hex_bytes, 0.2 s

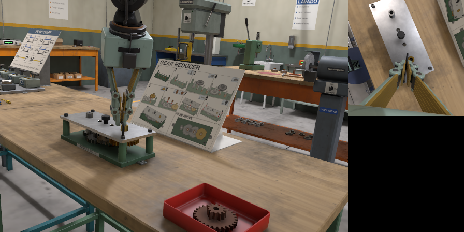R -136 228 866, -8 96 25, 95 0 31, 4. Base. Camera 356, 2 24 97, 100 -7 0

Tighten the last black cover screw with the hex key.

8008008007E87EC81CFFD800800800
